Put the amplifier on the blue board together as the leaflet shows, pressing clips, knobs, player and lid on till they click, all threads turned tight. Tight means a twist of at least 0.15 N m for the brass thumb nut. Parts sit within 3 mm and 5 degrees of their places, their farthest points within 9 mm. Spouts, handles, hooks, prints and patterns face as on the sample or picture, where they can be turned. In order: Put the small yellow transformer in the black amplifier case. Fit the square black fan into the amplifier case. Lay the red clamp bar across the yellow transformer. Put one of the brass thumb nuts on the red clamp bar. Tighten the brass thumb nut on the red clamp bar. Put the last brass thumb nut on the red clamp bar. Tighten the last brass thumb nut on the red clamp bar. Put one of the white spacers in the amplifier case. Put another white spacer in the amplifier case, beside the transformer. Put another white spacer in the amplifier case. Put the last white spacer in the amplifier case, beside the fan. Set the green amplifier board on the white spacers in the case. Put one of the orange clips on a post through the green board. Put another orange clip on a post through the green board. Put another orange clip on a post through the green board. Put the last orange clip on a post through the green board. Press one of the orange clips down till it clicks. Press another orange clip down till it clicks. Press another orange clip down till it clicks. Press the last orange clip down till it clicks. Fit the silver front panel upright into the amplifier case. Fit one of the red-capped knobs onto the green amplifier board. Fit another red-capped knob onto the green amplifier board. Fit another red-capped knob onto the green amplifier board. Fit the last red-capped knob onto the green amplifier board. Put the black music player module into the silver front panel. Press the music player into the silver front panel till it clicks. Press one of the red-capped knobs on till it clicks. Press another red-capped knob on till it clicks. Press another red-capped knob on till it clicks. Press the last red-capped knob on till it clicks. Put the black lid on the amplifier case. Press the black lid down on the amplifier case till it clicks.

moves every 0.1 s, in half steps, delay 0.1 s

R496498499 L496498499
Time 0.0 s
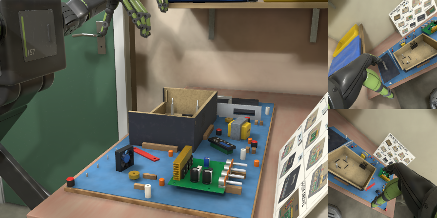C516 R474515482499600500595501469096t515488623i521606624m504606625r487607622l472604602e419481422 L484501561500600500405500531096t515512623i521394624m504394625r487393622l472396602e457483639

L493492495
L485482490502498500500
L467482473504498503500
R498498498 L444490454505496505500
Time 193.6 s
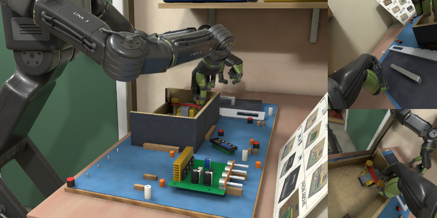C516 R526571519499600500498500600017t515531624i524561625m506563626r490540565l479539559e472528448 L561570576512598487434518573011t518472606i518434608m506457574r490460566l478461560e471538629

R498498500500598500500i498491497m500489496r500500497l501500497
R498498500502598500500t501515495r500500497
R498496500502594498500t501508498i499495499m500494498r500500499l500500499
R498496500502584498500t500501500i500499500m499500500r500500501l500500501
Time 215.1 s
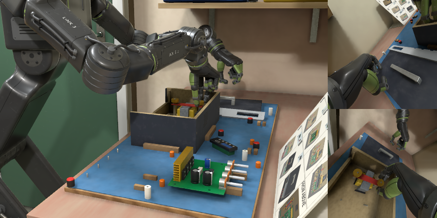C516 R526571519499600499533501594032t515524624i524570626m506571625r491540560l478541553e469528443 L561570576512598487434518573011t518472606i518434608m506457574r490460566l478461560e471538629

R498496502502402500500t500506500i500493499m500496500
R498496502502400500500i500494500m500495500
R498498500500408500500t500504500i500501500m500495500
R498498500500424498500
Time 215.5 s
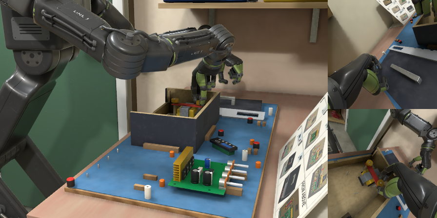C516 R527571519499600500464500593020t515530624i524565625m506565625r491540566l479539559e479522456 L561570577512598487434518573011t518472606i518434608m506457574r490460566l478461560e471538629

R496498499500474498500t500499500m500495500
R496498497500532500500t500505498i499496499m500498499
R497498495500574500500t501512497i499492499m500496498r500500497l500500498
R497498495500594500500t502519494i499490497m499493496
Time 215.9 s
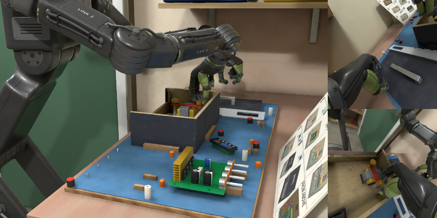C516 R527571519499600500475500597018t515531624i523564625m506563625r491540565l479539559e477524453 L561570577512598487434518573011t518472606i518434608m506457574r490460566l478461560e471538629

R496498497500598500500t503520493i499490497m499491496r500500497l501500497
R496498497500598500500i498489497m500490496r500500497
R496496499500598498500i498489497m500490496l501500498e458534472
R496496499500598498500t503518494r500500497l500500498
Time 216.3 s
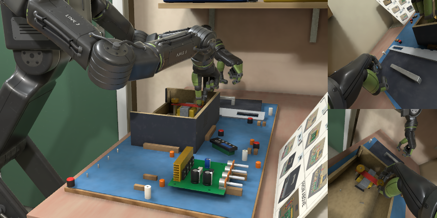C516 R526571519499600499545502589016t515533624i523564625m506563625r491540562l479539556e467530443 L561570577512598487434518573011t518472606i518434608m506457574r490460566l478461560e471538629

R496496499502592498500l500500498e472542510
R498496500502582498500r499500497l500500498
R498496500500556498500
R498496500500526498500r500501498l500501498
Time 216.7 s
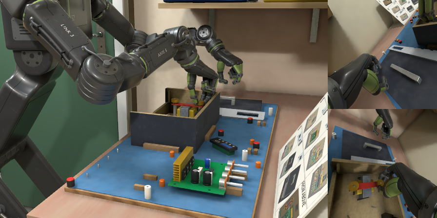C516 R526571519499600500586501551015t515533624i523564625m506562625r490539558l479540553e463538446 L561570577512598487434518573011t518472606i518434608m506457574r490460566l478461560e471538629

Rt502516495i499490497m500492497
Rt502513497i499492498m500494498
Rt502512497
R498496498500498500500t501506498i499496499m500497499
R498496498500494500500t500500499i500501500m500500499
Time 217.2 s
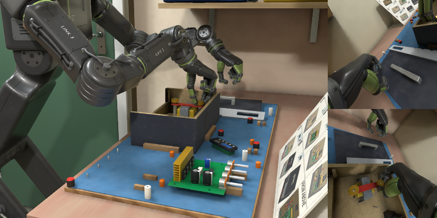C516 R526571519499600500587500549017t516532624i524564625m506562625r491540557l479541552e463538446 L561570576512598487434518573011t518472606i518434608m506457574r490460566l478461560e471538629

R498498498500478500500t500498500i500502500m500502500
R496498497498456500500t500497500i500504500m500504500
R496498497498434500500t500493500i500507500m500507500r500500502l500499502
R498498498500416500500m500507500r500500504l500498503
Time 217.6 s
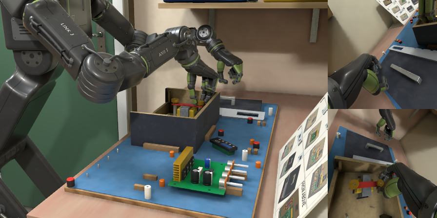C516 R526571519499600499568501573026t516527624i524569626m506567625r491540558l479540552e464534443 L561570576512598487434518573011t518472606i518434608m506457574r490460566l478461560e471538629

R500498498502406500500i500502500m500505500l500499505
R500498498502400500500m500501500r499501504
R498496500500398500500t499505500i500494500m500496500r499500505l500500504
R498496502500398500500
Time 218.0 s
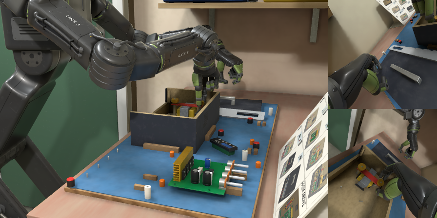C516 R526571519499600499503501600031t515524624i524570626m506570625r490541564l478539558e473527447 L561570576512598487434518573011t518472606i518434608m506457574r490460566l478461560e471538629

R498496502502404500500i500494500m500495500
R498496502502416500500t500504500i500494500m500495500
Ri500494500m500495500
R496498497500516498500t500503500i500499499m500495500
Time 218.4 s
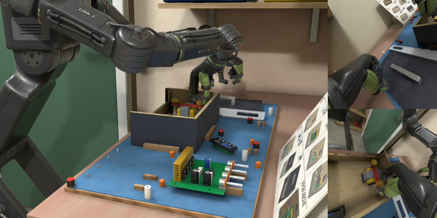C516 R527571520499600500450499586019t515529624i524563626m506564625r490540566l478539559e481521460 L561570577512598487434518573011t518472606i518434608m506457574r490460566l478461560e471538629

R497500493500564498500t500499500m500495500
R497498493500590500500t501501500i499498500m500500499
R497498495500600500500t502508498i499493499m500496498r500500499
R498500498500600500500t502517495i498489497m500492496r500500497l501501498
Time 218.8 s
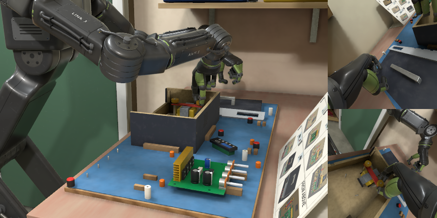C516 R526571519499600499505501600018t515530624i524562626m506564625r490540565l478539559e472527447 L561570576512598487434518573011t518472606i518434608m506457574r490460566l478461560e471538629

R498500498500598500500t502521493i498487496m499488495
R498498498500598498500r500500497l501501497e459542490
R499498496500594498500r500500497
R501498496500584498500l500500498
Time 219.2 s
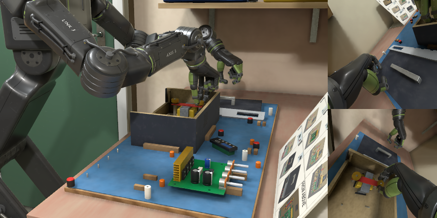C516 R526571520499600500569501572015t515532624i524561626m506563625r490540562l479540556e464535444 L561570577512598487434518573011t518472606i518434608m506457574r490460566l478461560e471538629

R501498496500566498500t502518494r500500497l500500498
R501496496500536500500
Rr500501497l500501498
hold
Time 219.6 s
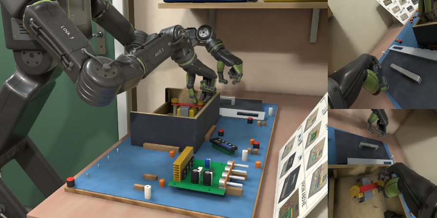C516 R526571520499600500587501548015t514532624i524560626m506563625r490541558l478541553e462539447 L561570577512598487434518573011t518472606i518434608m506457574r490460566l478461560e471538628

Rt503519493i498490496r500501498l500501498
Rt502512497i499494498m500493498r500500499
R499498494500494498500t500502500i500499500m500499500r500500501l500500501
R499498494500482500500t500498500i500502500m500502500
R499500494498462500500t500496500i500503500m500504500r500500501
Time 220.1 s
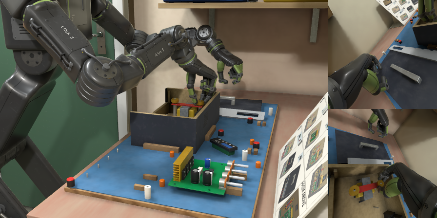C516 R526571520499600500585501553018t515531624i525562626m506565626r490541558l478541553e462538446 L561570576512598487434518573011t518472606i518434608m506457574r490460566l478461560e471538628

R499500496498440500500t500492499i500509499m500507499r500499501l500499501
R498500498500416500500t500493500i499509499r500498503l500500502
R498498498502402500500t500496500m500502500r500498503l500500502e532466503
R500494500502398500500i499501500r500501504
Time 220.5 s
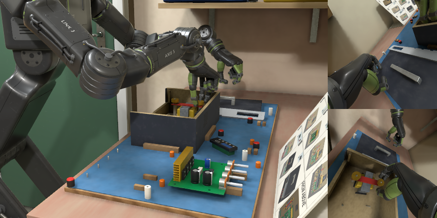C516 R526572519499600499543502590033t515523624i524572625m506571625r490539561l478541555e467531443 L561570576512598487434518573011t518472606i518434608m506457574r490460566l478461560e471538629

R500494502502398500500t500505500i500496500m500495500r500501505l501498505
R500496500502398500500m500495500
R500496500502402500500i500496500m500495500l501499503
R498496502502414498500t500503500i500496500m500495500
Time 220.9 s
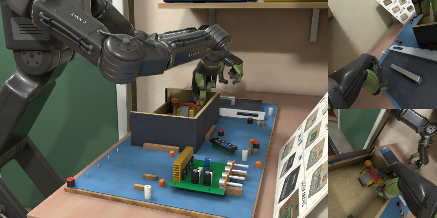C516 R526571519499600500471500596024t515528624i524568625m506566625r490540566l479539560e477525455 L561570576512598487434518573011t518472606i518434608m506457574r490460566l478461560e471538629

R498498500500448498500t500503500i500496500m500500499
R498498498500506498500t500503500i500496500m500501500
R497498495498556500500t500498500i500496500
R497498495500584500500t500498500i500496500
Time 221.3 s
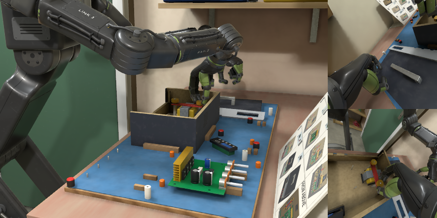C516 R526571519499600500467500595020t515529624i524563625m506566625r490540566l479539560e477525455 L561570577512598487434518573011t518472606i518434608m506457574r490460566l478461560e471538629

R497498495500596500500t501505499i499499499m500498499
R498498498500600500500t501514497i499495498m500494498r500500498l500500498
R500498498500598498500t502520494i498491497m500490496r500500497l501500497
R500498498500596498500r500500497
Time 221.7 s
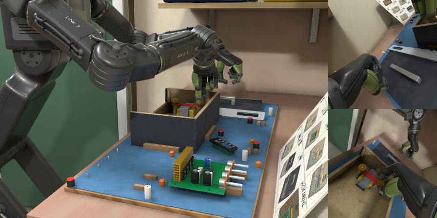C516 R526571519499600499537501593016t515533624i524562625m507565625r490540564l479539558e468531444 L561570577512598487434518573011t518472606i518434608m506457574r490460566l478461560e471538629

R500498498502596498500m499490496r500500497l501501497
R502498498502588500500t503517494m499489496r500500497
R503496496500572500500t504517494r500500497l500500498
R503496494498542500500t506517494r500500497l500500498
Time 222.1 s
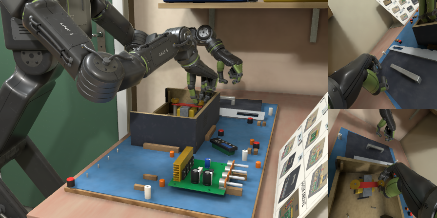C516 R526571520499600500584501554015t512533623i524561625m507566625r490540560l479540555e463537445 L561570577512598487434518573011t518472606i518434608m506457574r490460566l478461560e471538629

hold
Rr500501498l500501498
hold
Rt505512496i499496498m499492497
R501498494498498500500t501503499i500499499m500498499r500499500l500500501
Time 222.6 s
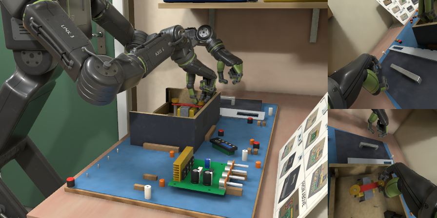C516 R526571520499600500587501549015t512533623i524561625m506566625r490541558l479541552e463538446 L561570577512598487434518573011t518472606i518434608m506457574r490460566l478461560e471538628

R501498494498488500500t500499500i500501500m500501500r500499501l500499501
R501498494500468500500t500497500i500503500m500504500
R501498496500448500500t500497500
R501500496498426500500m500502500
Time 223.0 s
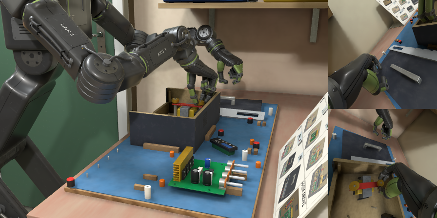C516 R526571519499600500575501567022t512530623i525565625m506569625r491540559l478540553e464535443 L561570576512598487434518573011t518472606i518434608m506457574r490460566l478461560e471538628

R501500496498410500500i499501500m500499500
R500498498500402500500
R498496500502404502500
R496496499502416502500i500498500
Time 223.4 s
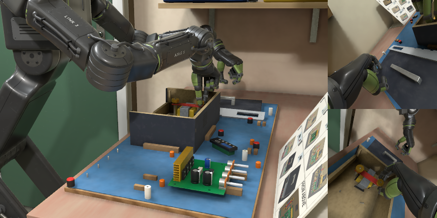C516 R527571519499600499516501599023t512529623i524567625m506568625r491540559l478540553e471527445 L561570576512598487434518573011t518472606i518434608m506457574r490460566l478461560e471538629

R498496500502432500500
R498496500502462498500
R498496500500488500500
R498498498500498500500t500499500i500501500
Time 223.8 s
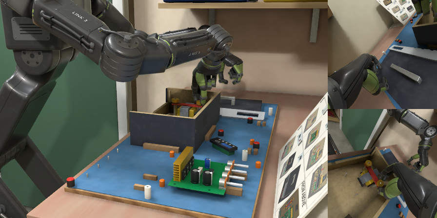C516 R527571519499600500485500599022t512529623i524565625m506568625r491540559l478540553e475525451 L561570577512598487434518573011t518472606i518434608m506457574r490460566l478461560e471538629

Rt503502501i500497501m500495500r500500507l500499506
hold
Rt502503501i500495500m500495500
Rt501500500i499498499m500499499
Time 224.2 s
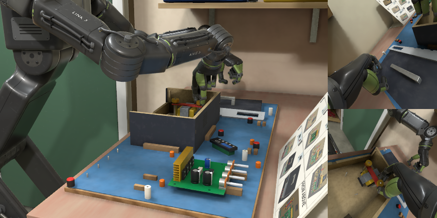C516 R527571519499600500484499599019t514530625i524563626m506564626r491540565l478539559e475525451 L561570577512598487434518573011t518472606i518434608m506457574r490460566l478461560e471538629

R496498497t502510497i499494498m500495498r499501499l501501500
Rt503520493i498490497m499491496r500500497l501501498
R498498498500504500500t503525490i498487495m499488495r500500497
R498498498500520500500t503524491r500500497l501500497
R498498498500536500500i498486495r500500497
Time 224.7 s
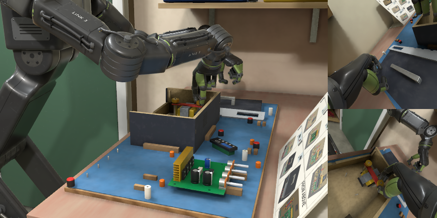C516 R526571519499600500490500600015t515532624i524562625m506563625r490540562l479540557e474526450 L561570576512598487434518573011t518472606i518434608m506457574r490460566l478461560e471538629

R498496498500550500500t502523491i498487496m500488495r500500497l500500498
R498496498500558500500r500500497l500500498
R498498498500560498500
R498498498500560498500t507523491i497490496m499487494r500501498l500501498
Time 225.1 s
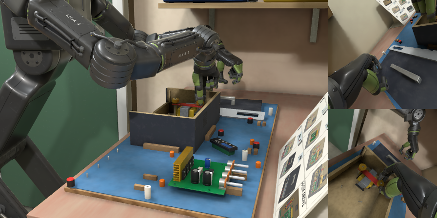C516 R526571519499600500530500595013t510533623i525560625m506564625r490540559l479540554e469529443 L561570577512598487434518573011t518472606i518434608m506457574r490460566l478461560e471538629

R500496498500562500500
R502496498500562500500t511521492i497490496m499486494r500501498l500501498
R503498496500562500500
R503498496500562500500t513522492m500486494r499501499l500501499
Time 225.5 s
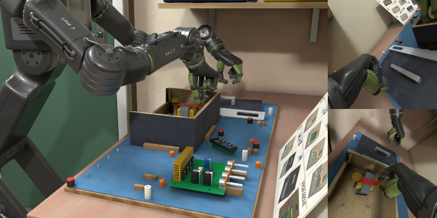C516 R526571520499600500568501573012t508534622i525559625m505564625r491541557l478541552e465532442 L561570577512598487434518573011t518472606i518434608m506457574r490460566l478461560e471538629

R503498496498556500500
R503498494498544500500
R503498494500526500500t515522492r500502499
hold
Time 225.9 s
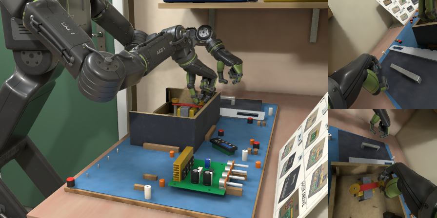C516 R526571520499600500587501550012t508534622i525558624m506564625r490542556l478542551e464536445 L561570577512598487434518573011t518472606i518434608m506457574r490460566l478461560e471538628

hold
Rt505517494i497492498m500490496
hold
R497504493t504510497i499498499m500495498r500499502l500500501
R497502493t503497500i500507500m500503499r500499504l501499503
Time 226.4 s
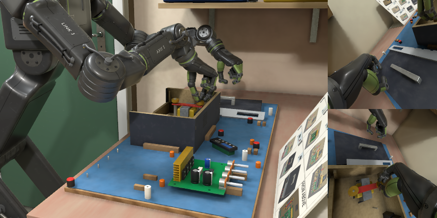C516 R526570520500600501587500549006t512537623i524556624m506561625r490543556l478542552e464536445 L561570577512598487434518573011t518472606i518434608m506457574r490460566l478461560e471538628

R497500493t503488501i501512501m500507500r500498509l501498504
R497498495498494500500t502486502i501512502m500508501r500498507l500499503
R496500499498466500500t501486502i500508501m500505501
R496500499498436500500t500495501i499502500r500500502l500500502
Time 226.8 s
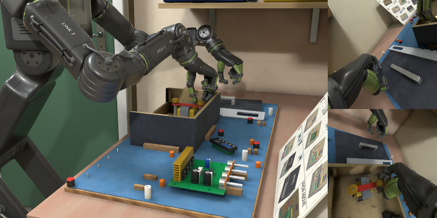C516 R526570519500600500582501557029t515525624i524569625m506568625r490540564l478540556e464534443 L561570576512598487434518573011t518472606i518434608m506457574r490460566l478461560e471538629

R498502498500418500500t499500500
R498502498500412500500r500500501l500500502e527458494
R498502498500414500500t500502500l500500502
R500500500502422500500
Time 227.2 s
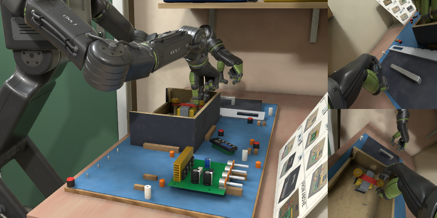C516 R526571519500600499533501594029t515524624i524569625m506569625r490540566l478540558e469526442 L561570576512598487434518573011t518472606i518434608m506457574r490460566l478461560e471538629

R498502500502450500500
R498502500502480500500l501499501
R498502498500496500500
hold
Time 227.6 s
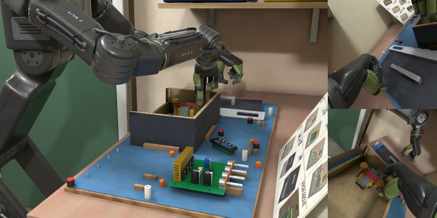C516 R526572519499600500511500599028t515525624i524569625m506569625r490540566l479539559e472526445 L561570577512598487434518573011t518472606i518434608m506457574r490460566l478461560e471538629

hold
Rt500504500i500497500m500497500
Rt500505500i500496500m500496500
Rt500505500i500496500m500496500
R496498499t500504500i500496500m500496500
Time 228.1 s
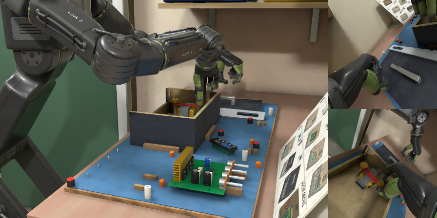C516 R527572519499600500511500599022t515529624i524566625m506565625r490540566l479539560e472525445 L561570577512598487434518573011t518472606i518434608m506457574r490460566l478461560e471538629

Rt500504500i500501500m500495500
Rt500503499i500499500m500499500
Rt501512496i499494498m500495497r500500498l500500498
Rt502518493i499491497m499492496r500500497
Rt502517494r500500497l501500497
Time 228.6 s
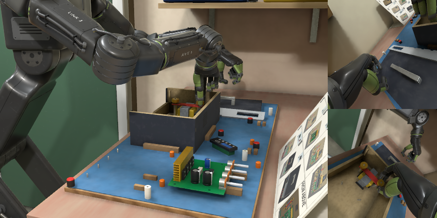C516 R527572519499600500511500599017t515532624i524564625m506564625r490540565l479539558e472526445 L561570576512598487434518573011t518472606i518434608m506457574r490460566l478461560e471538629

R498498500500510500500i499492498m500492497r500500497
R498498500500524500500t503517495i499491498m500491497r500500497l501501498
R496496499500538500500t503518494r500500497l500500498
R498498500500546500500t505521493i498490497m499489496r500500497l500500498
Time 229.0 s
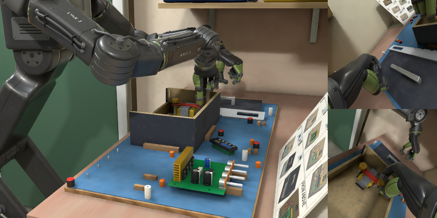C516 R526572519499600500523501597016t513532624i524563625m506564625r490540561l479540555e470526443 L561570576512598487434518573011t518472606i518434608m506457574r490460566l478461560e471538629

R498498498500548500500t506523492m499488495l500500498
R500498498500548498500t507524491i498491497m499487494r500501497l500501498
R500498498500544498500l500501498
R500498498500538500500i498491497
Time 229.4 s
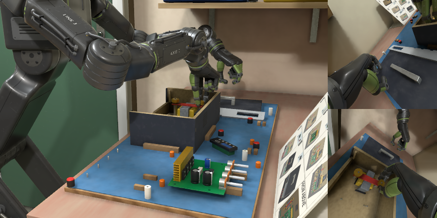C516 R526572519499600500555501584014t513533624i524562625m505564625r491540558l479540553e467529441 L561570577512598487434518573011t518472606i518434608m506457574r490460566l478461560e471538629

R502496498500524500500r499501499l500501499
hold
hold
R501498496500512500500t510523491r500502499
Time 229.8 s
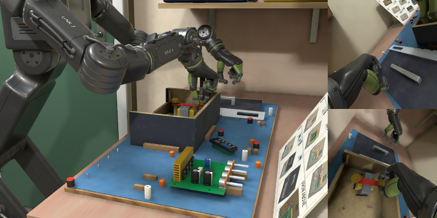C516 R526572519499600500566501576014t511534623i524561625m505563625r490541557l478541551e466530441 L561570577512598487434518573011t518472606i518434608m506457574r490460566l478461560e471538628

R501498496500522500500
R498498498500524500500
R498498498500522500500
R501498496498516500500
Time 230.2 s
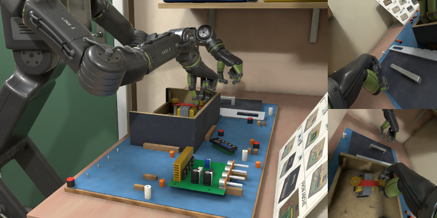C516 R526572519499600500575501566014t511534623i524561625m505564625r490543556l478541551e465532442 L561570577512598487434518573011t518472606i518434608m506457574r490460566l478461560e471538628

Rt512523491m500486494
hold
hold
R501498496500498500500t507512497i498496499m500493498
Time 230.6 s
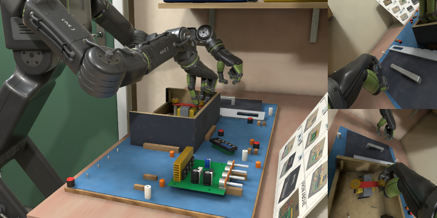C516 R526572520499600500578501563014t511534623i524561625m505564625r490543556l478541551e465532442 L561570577512598487434518573011t518472606i518434608m506457574r490460566l478461560e471538628

R501498496500492500500t499500500i500499500m500499500e505490493
R501498494500476500500t500498500i500502500m500502500
R503500494500460500500t501496500i500505500m500504500
R503500494500442500500t501496500i500505500m500504500
